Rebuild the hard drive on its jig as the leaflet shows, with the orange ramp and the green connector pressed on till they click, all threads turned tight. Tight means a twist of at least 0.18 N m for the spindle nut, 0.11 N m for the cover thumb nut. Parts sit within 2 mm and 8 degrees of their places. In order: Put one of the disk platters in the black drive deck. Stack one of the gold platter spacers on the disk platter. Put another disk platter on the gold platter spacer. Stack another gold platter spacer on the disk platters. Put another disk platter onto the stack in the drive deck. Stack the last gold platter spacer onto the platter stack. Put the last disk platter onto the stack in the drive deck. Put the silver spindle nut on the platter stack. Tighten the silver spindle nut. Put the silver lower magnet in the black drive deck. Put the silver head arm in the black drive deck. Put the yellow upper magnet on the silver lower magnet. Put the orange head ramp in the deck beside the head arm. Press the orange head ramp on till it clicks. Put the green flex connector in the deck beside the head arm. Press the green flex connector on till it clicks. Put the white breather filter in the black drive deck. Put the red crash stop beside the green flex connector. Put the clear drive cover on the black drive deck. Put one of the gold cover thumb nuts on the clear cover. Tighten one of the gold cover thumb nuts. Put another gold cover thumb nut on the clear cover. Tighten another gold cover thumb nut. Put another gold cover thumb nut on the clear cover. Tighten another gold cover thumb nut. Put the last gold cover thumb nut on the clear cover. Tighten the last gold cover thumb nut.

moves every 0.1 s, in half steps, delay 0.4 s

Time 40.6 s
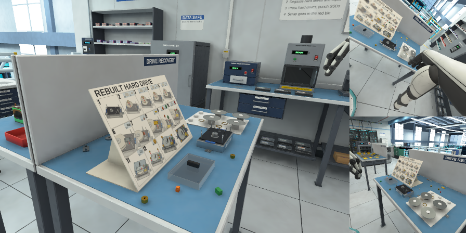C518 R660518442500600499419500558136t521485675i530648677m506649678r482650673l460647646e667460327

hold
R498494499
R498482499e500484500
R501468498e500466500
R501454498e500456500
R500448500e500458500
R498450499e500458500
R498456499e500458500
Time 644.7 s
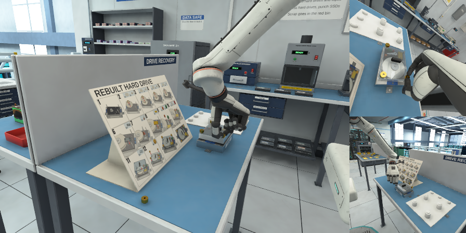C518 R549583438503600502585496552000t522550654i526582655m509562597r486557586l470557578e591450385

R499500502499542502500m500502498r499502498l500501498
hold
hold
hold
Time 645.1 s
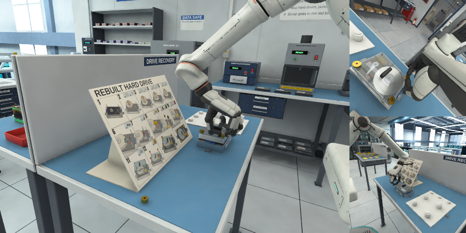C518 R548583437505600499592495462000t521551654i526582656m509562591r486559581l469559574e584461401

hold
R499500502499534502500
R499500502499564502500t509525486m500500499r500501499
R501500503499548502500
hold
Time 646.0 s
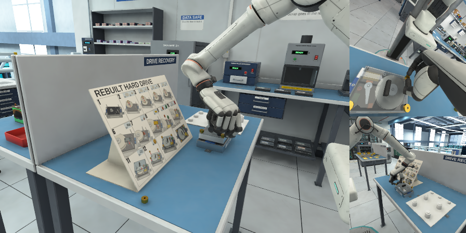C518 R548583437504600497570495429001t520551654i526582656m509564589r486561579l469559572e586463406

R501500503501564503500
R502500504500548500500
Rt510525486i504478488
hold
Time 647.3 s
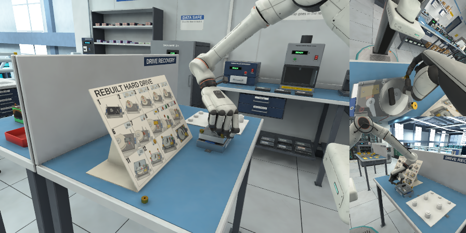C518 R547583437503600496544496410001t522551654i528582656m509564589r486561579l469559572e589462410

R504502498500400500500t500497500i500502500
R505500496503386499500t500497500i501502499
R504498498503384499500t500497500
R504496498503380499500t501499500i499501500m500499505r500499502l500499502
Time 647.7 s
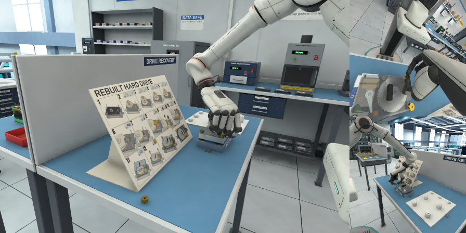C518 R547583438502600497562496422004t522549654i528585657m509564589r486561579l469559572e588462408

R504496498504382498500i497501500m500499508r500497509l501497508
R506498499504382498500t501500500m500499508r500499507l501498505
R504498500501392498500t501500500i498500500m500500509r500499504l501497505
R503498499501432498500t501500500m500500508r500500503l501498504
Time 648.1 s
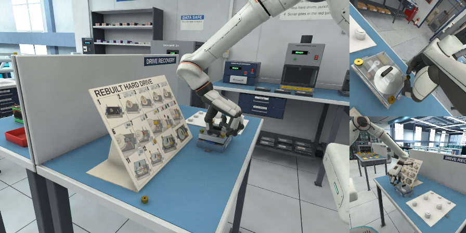C518 R548583438503600499600497494008t522546654i529587656m509564589r486561579l469559572e585458397

R501496498503476499500m500499507l501498504
Rm499500503r500500503
Rm499500502r500500503l500500502
R503500499500500500500m500500501r500500503
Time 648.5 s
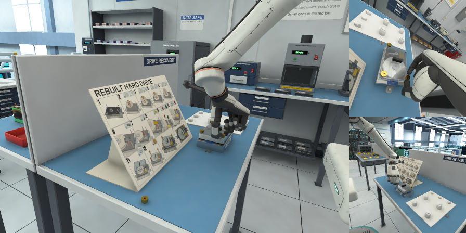C518 R549583438503600501571497570008t524546654i525588656m509563602r486558587l470555580e595447383

Rr500500503l500501502
Rr500499502
hold
Rt501503500i500498500r500499501
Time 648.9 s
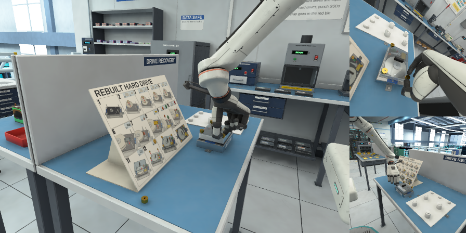C518 R548583438503600502570496571008t524546654i525588656m509562605r486558591l470554583e595446382

Rt500505500i500495500
hold
Rt500499500i500495500
Rt501503498i501496498m500500499r500500499
Rt502513494i503487493m500500496r500501496l501501497
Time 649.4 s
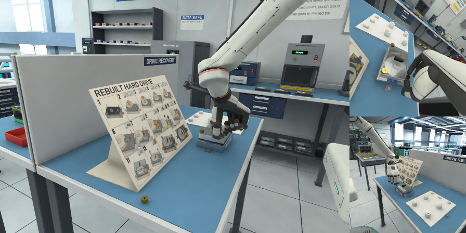C518 R548583438503600502570496572006t524547654i525587656m509562605r486557594l469555584e595446382

Rt503523488i504480487m500499495r500500496l501501496
Rt503524487i504478486m500500495r500500496
R500498500500508500500t503525487i502477486m500500495r500500496l501501496
R499498502500548500500m500500496r500500496
R503498499500590500500m500500496r500501496l501501497
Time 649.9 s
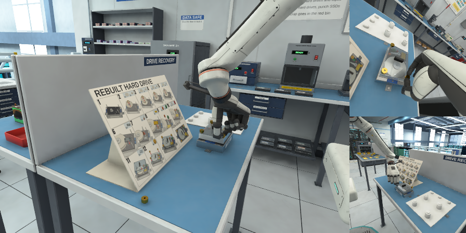C518 R549583438503600502570496572001t525550654i526583656m509562604r486557593l470556584e595446382

R502500497500610500500t507525486m500500496r499501496l500501497
R500500496500614500500m500500496r499501496l500501497
R500500496499614502500m500500496r499501496l500501497
R500500496498606503500t510525486m500501497r500501497l500501497
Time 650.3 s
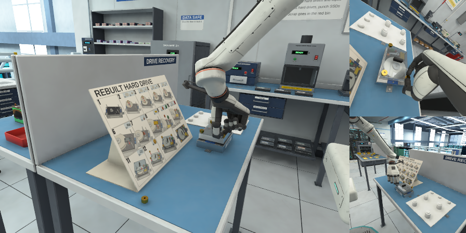C518 R548583438503600502580496560000t522551654i527582656m509562597r486557587l470557578e592449384

R499500494496568502500
Rt514525486m500502498r500502498l500501498
R498500492499506502500
hold
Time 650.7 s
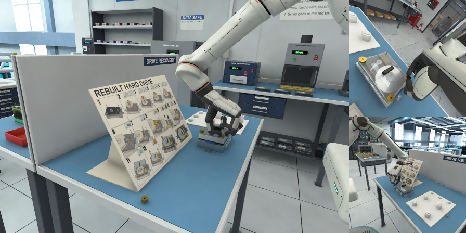C518 R548583438505600501598496481000t518551654i526583656m509562592r486558582l470558575e584459397

hold
Rt508513494i501488494
Rt499500500i500499500
Rt500499500i500501500
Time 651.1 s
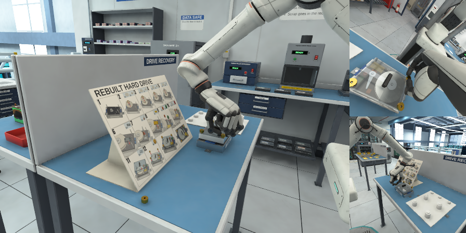C518 R548583439504600498588495453001t516551654i527583656m509564589r486560580l469560572e584462402

Rt500498500i500502500
Rt500497500i500502500
Rt500497500i500502500
Rt504495501i499505500m500499506r500500504l501498505
Rt506496501i498505500m500499508r500498505l500498504
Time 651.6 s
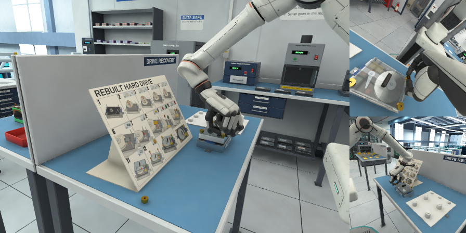C518 R548583438504600498588495453002t515550654i527583656m509564589r486560580l469560572e584462402

Rt507497501i499502500m500500508r500496506l501497508
Ri499500500m500500508r500498507l500499505
Rt503500500m500499507r500499506l500501504
Rm500499506r500501505l500500502
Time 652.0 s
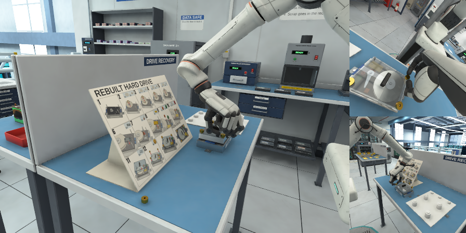C518 R547583437504600498588496452008t518546654i526588657m509563593r486560582l469558574e584461402

R501492498r500500503l500500502
R501482498r500500503
R499476494500498500500l501500502
R495476490502496501500l501499501
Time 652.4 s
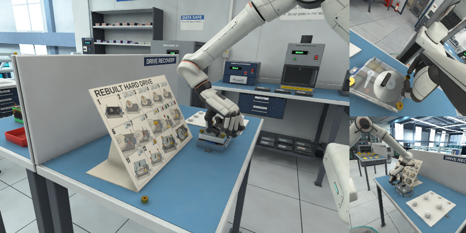C518 R548583438504600498588496452011t523544655i525589657m509562602r486557589l469557580e584461402

R483482475503492499500l501499501
R470490458503488499500l500499501
R454496441503482499500
R446500428503476499500
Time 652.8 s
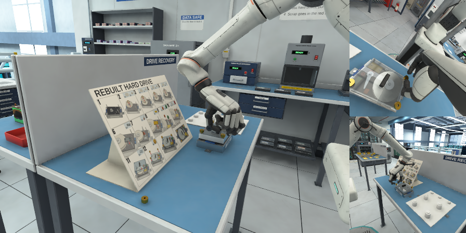C518 R547580437503600498588496453010t524544655i525590657m509562605r486557593l469557583e585460401

R441504421502474501500l501500501
R439506420503474502500
R437506419503474502500
R439508420502474501500
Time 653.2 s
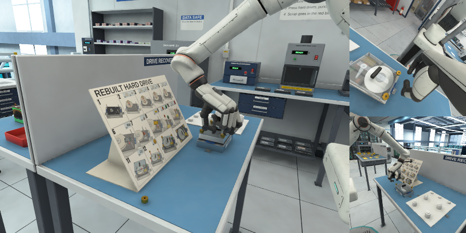C518 R541578429504600500592497461010t524544655i525590657m509562605r486557594l469556584e583459395

R441510421501474503500
R441512421501474503500
R438512422501474503500
R437512423501474503500
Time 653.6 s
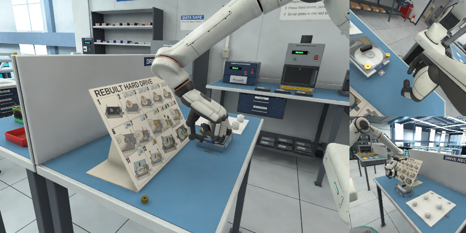C518 R527579411504600504598497480010t524544655i525590657m509562605r486557594l470556585e576461385

R439514424501474503500
R437516423499472502500
R438516426499474502500
R436518429497474501500
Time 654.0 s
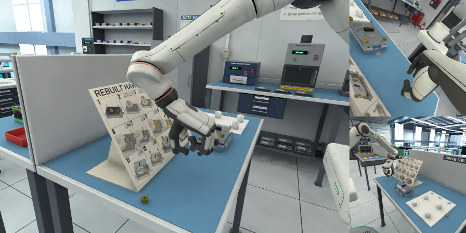C518 R514582394502600506600498500010t524544655i525589657m509562605r486557594l470556585e568467374

R437520435496476500500
R443522448496482500500
R453522462494486499500
R460520473494488499500
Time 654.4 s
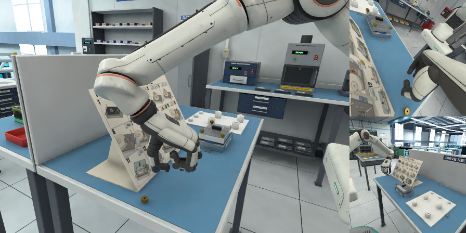C518 R500586377501600507598497520010t524544655i525590657m509562605r486557594l470556585e561477364

R472514485494492499500
R489504495
hold
hold
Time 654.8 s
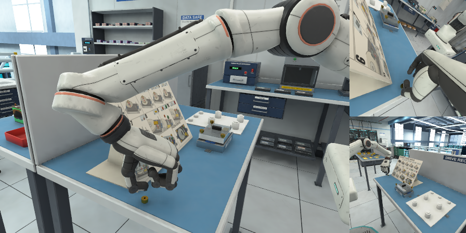C518 R486591363504600504593495535010t524544655i525590657m509562605r486557594l470556585e552498356

hold
hold
hold
hold
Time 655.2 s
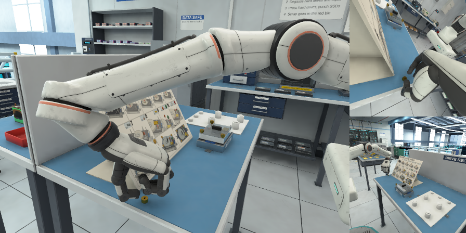C518 R484593362505600502593495538010t524544655i525590657m509562605r486557594l470556585e551502356

hold
R502510501
R502520501501500503500
R503518502
R503508502
hold
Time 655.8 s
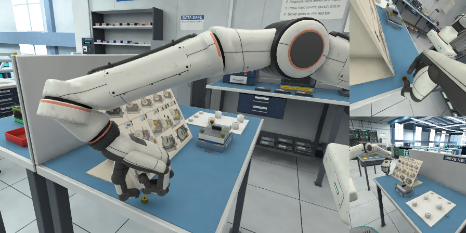C518 R483593362504600502593496538010t524544655i525590657m509562605r486557594l470556585e551502356

hold
R503498499
hold
hold
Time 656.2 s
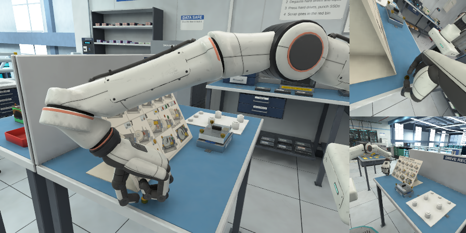C518 R483597362503600502593496538010t524544655i525590657m509562605r486557594l470556585e551502356

hold
Rt500505500i500495500
hold
Ri500495500
Rt500503500i500495500
Ri501495500
Rt500498500i500499500
